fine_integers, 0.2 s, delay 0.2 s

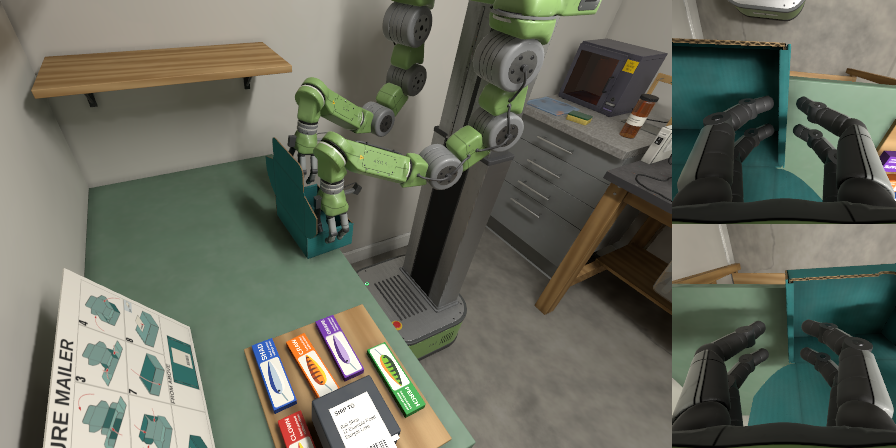R 478 -106 941, 17 0 -99, -2 100 0, 40, tips 18 -28 147, 18 28 147, -18 28 146, -18 -28 146. L 481 126 891, 0 0 -100, -6 100 0, 24, tips 19 21 146, 18 -19 146, -18 -20 146, -18 19 146. Base. Camera 831 803 1550, -37 -68 -64, -89 44 4
47763,-10580,94125,-368,29709,13,3960,1839,-2779,14670,1842,2781,14658,-1842,2769,14625,-1842,-2755,14638,48137,12634,89060,923,-31388,-39,2435,1864,2089,14623,1842,-1946,14591,-1842,-1980,14590,-1842,1949,14608,0,0,0

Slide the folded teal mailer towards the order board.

47799,-10588,94074,-367,29714,16,4011,1839,-2776,14675,1842,2783,14597,-1842,2780,14619,-1842,-2734,14631,48160,12560,86822,916,-31409,-40,1406,1863,1592,14676,1842,-1378,14637,-1842,-1375,14636,-1842,1373,14628,3,1,-1
